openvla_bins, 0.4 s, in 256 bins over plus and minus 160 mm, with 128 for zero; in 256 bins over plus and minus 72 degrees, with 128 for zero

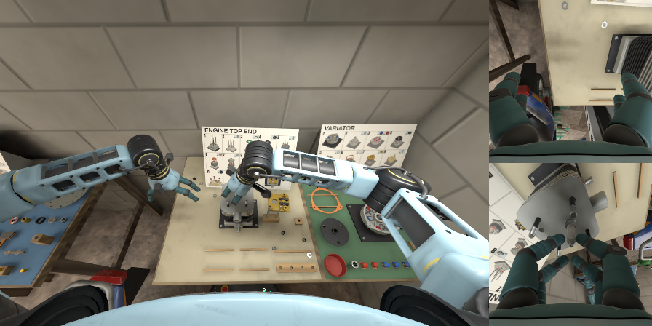R -38 98 555, -31 47 82, -46 68 -57, 14, tips 19 -15 131, 19 15 131, -19 9 129, -19 -10 129. L -245 111 575, 0 63 78, 100 0 0, 112, tips 19 77 124, 19 -77 124, -19 -77 124, -19 77 125. Base. Head 0 52. Camera 1525, 0 -62 -79

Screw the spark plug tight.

129 136 122 128 72 57 37 128 127 128 128 128 128 128 133 130 128 124 130 128 128 128 128 128 128 255 128 128 128 128 128 128 128 128 128 128 128 128 128 128 128 128 128
